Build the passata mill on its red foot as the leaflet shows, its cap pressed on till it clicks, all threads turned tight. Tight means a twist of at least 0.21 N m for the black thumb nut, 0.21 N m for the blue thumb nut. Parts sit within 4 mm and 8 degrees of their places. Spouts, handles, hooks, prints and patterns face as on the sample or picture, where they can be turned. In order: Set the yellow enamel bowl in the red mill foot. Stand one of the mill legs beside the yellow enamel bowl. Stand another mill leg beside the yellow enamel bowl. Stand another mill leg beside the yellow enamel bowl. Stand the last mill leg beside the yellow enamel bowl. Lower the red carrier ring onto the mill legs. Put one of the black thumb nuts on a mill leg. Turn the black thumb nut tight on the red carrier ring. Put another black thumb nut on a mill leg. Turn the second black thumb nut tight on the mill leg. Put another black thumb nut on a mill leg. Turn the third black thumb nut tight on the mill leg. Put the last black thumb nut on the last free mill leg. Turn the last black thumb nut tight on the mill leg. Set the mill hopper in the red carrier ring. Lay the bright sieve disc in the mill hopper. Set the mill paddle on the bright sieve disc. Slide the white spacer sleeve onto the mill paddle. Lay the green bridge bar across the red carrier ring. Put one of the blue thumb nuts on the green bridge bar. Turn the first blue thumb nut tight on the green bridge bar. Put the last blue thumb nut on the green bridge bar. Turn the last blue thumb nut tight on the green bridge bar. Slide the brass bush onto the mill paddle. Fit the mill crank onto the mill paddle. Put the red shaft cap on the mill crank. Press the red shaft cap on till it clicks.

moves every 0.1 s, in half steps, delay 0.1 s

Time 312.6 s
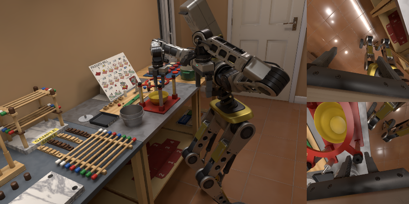C525 R501632583500600500589500453036e501583655 L547597472500600500481500598110e597576433

R500500500500502500476
hold
hold
hold
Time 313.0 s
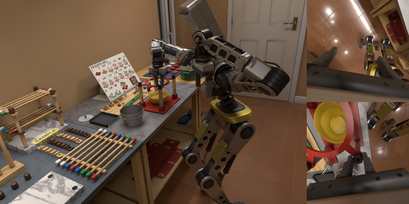C525 R501632583500600500588500453026e501583655 L547597472500600500481500598110e597576433

R500500500500506500500
R500500500500536500500
R500500500502570500500e502486498
R500500500502592500500
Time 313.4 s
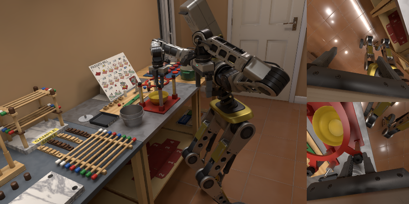C525 R501632583500600500577500437026e501583655 L547597472500600500481500598110e597576433

R500500500500604500500
R500500502500608500500e506486501
R500500502500608500500
R500500500502608500500
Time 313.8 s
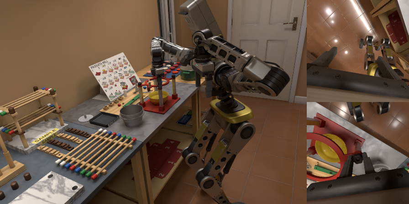C525 R501632583500600500520500402026e503580655 L547597472500600500481500598110e598576433

R500500500502610498500e503486496
R500500502500610500500
R502500502500608500500
R500500500502608498500e503484496
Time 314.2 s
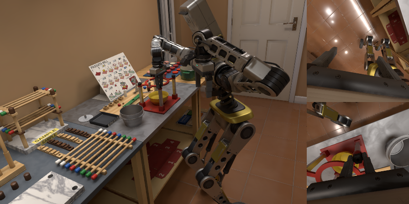C525 R501632583500600500441500419026e504577656 L547597472500600500481500598110e597576433

R500500500502610498500
R502500500500610500500
R502500500500608500500e508484499
R502500500500608500500
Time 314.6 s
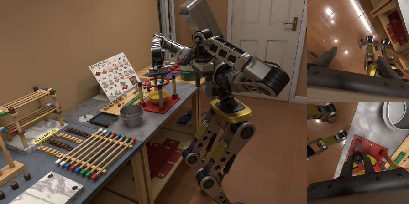C525 R500632583500600500400500500026e504575655 L547597472500600500481500598110e598576433

R502500500500610500500
R500500500500610500500e507482497
R500500500500608500500
R502500500500608500500
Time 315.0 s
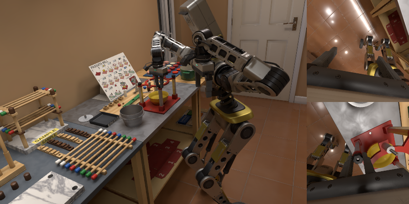C525 R500632583500600500433500574026e506571655 L547597472500600500481500598110e597576433

R502500500500610500500e509482497
R502500500500610500500
R502500500500608500500
R502500500500600500500e507482495
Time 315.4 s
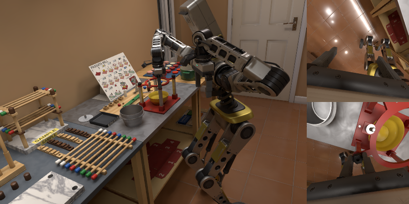C525 R501632583500600500509500600027e508567655 L547597472500600500481500598110e597576433

R500500500500588500500
R498500500500554500500
hold
hold
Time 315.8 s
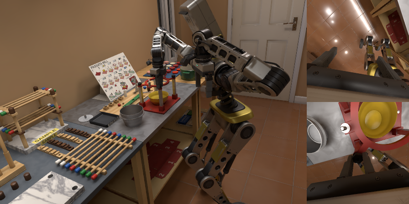C525 R501632583500600500557500583025e509565654 L547597472500600500481500598110e598576433

R500500500
R500500500500504500500
R500500500500520500500
R500500500500538500500
R500500500500548500500e507488497
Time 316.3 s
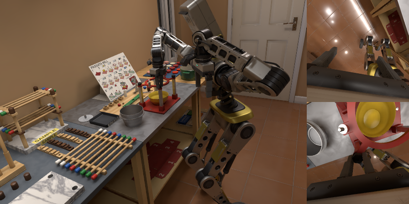C525 R501632583500600500564500577025e509564654 L547597472500600500481500598110e598576433

R500500500500546500500
R500500500500530500500
hold
hold
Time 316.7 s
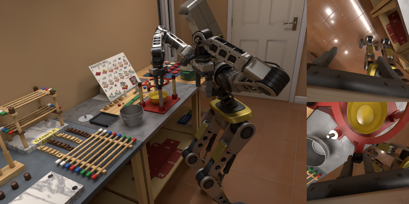C525 R501632583500600500581500559026e510563653 L547597472500600500481500598110e597576433

R500500502500504500510
hold
hold
hold
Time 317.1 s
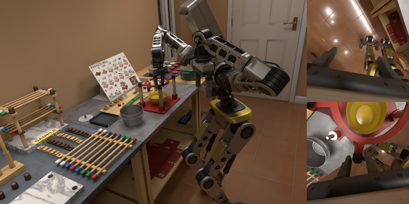C525 R501632583500600500582500558036e510563654 L547597472500600500481500598110e597576433

hold
hold
R500488500
R500474498
R496462497500502500500
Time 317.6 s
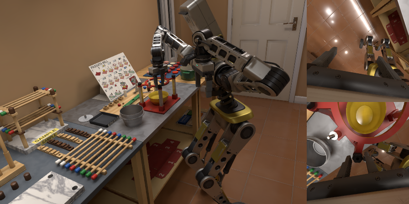C525 R501630583500600500582500558036e510562654 L547597472500600500481500598110e597576433

R487458494500508500500
R462474485500516500500
R438494472500520500497
R423512466500522500500e470490450
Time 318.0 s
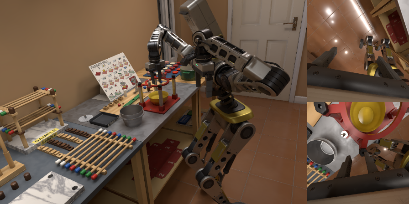C525 R495623581500600500586500550035e511560652 L547597472500600500481500598110e597576433

R413522462500522500500
R410526459500522500500
R410528459500522502500
R410530459500522502500
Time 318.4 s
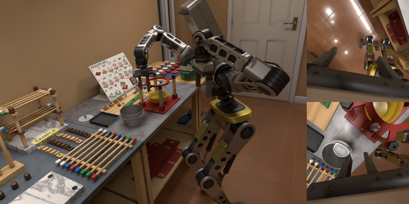C525 R476628572501600500594499535033e503560640 L547597472500600500481500598110e598576433

R409530461500522502497
R409528461498522502500
R412530460498522502500
R414534460500522502500
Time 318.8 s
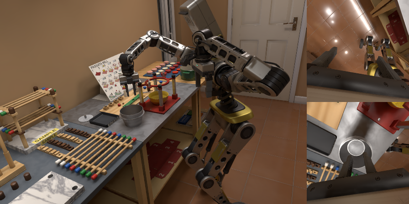C525 R456634563500600500598500519030e494565625 L547597472500600500481500598110e597576433

R417538463500522502500
R436544472500520502500
R458550482500516502500
R479544492500510502500
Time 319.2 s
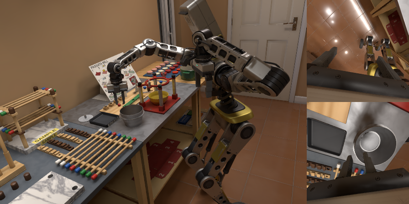C525 R440643556500600500600500503030e489574610 L547597472500600500481500598110e598576433

R492530497
R500516500
R500506500500500500500
hold
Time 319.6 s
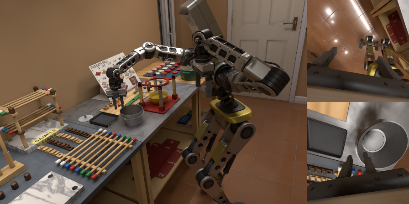C525 R439649555500600500600500500030e487579607 L547597472500600500481500598110e597576433

hold
R500514500
R500530500
R500538502
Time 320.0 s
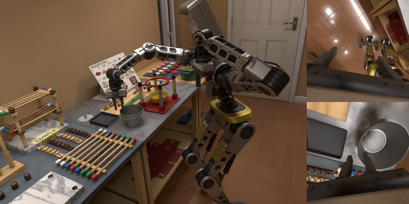C525 R439651555500600500600500500030e487580607 L547597472500600500481500598110e597576433

R500534500
R502524500
R500510500
hold
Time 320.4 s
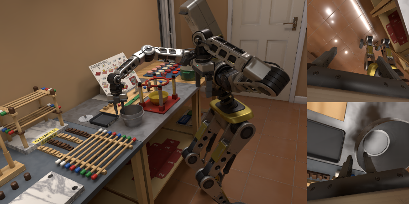C525 R439657555500600500600500500030e486583606 L547597472500600500481500598110e598576433

R500500500
R500500500500500500470
R500500500
hold
hold
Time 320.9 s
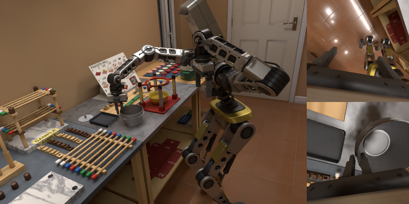C525 R439658555500600500600500500004e486583606 L547597472500600500481500598110e598576433

hold
hold
R498490500
R498470500
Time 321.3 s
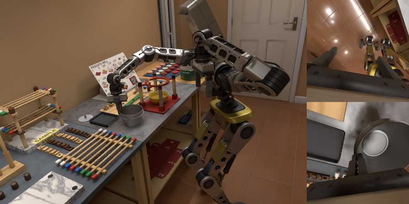C525 R439657555501600500600499500004e486583606 L547597472500600500481500598110e597576433

R498440500500500502500
R500414502500496500500e512456502
R505396505500494498500e516450503
R510390510501494496500e517452505
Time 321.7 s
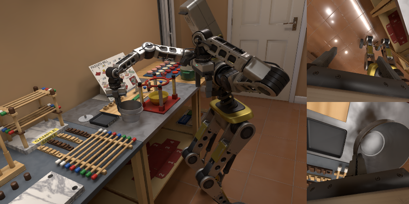C525 R439645556501600500600499501002e488577607 L547597472500600500481500598110e597576433

R513392517499494496500e518454511
R520396524499492496500
R528400536501492494500
R537406545501492494500
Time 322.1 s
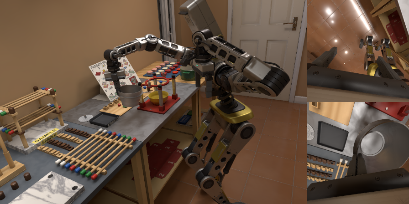C525 R442622559503600500600497507002e492567610 L547597472500600500481500598110e597576433

R543416555501494496500
R550424562501494496500
R555434567501492494500
R558444572501492494500
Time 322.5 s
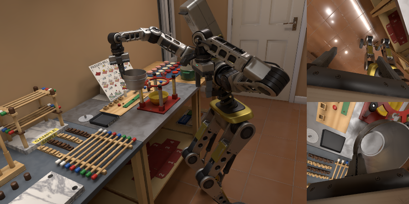C525 R451602571506600501599494512002e498557622 L547597472500600500481500598110e597576433

R561462578501492494500
R564480585501492494500
R566502585501494494500
R566520583501494494500e545522589
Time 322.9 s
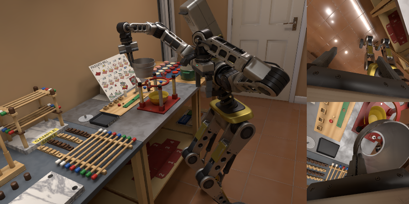C525 R463594586509600501598491518002e507555640 L547597472500600500481500598110e597576433

R563538580501492494500e544532585
R556548571503492494500
R536558547503494494500
R518562524
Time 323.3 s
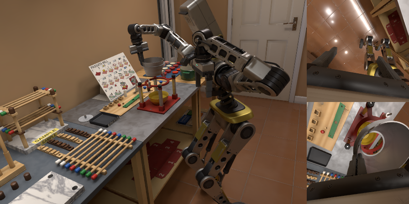C525 R478601606511599503596488524002e516562659 L547597472500600500481500598110e598576433

R507554507
R502536502
R500518500
hold
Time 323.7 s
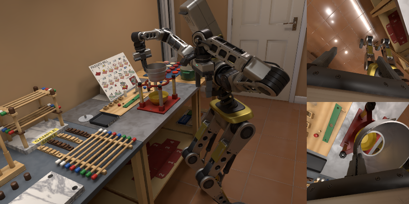C525 R481612609512599504596487525002e517568664 L547597472500600500481500598110e598576433

R500500500500500498500
R500498500
R500500500
R500508500
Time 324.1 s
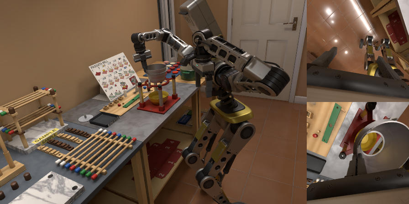C525 R480613609513599504596486525002e517568664 L547597472500600500481500598110e598576433

R500516500
R500520500
R500522500
R500522500
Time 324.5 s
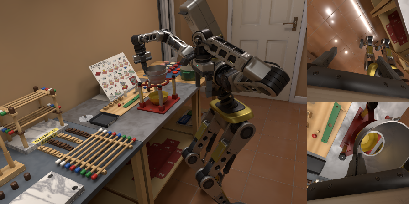C525 R480616609513599504596487525002e516570664 L547597472500600500481500598110e597576433

R500524500
R500536500
R500546500
R500542500
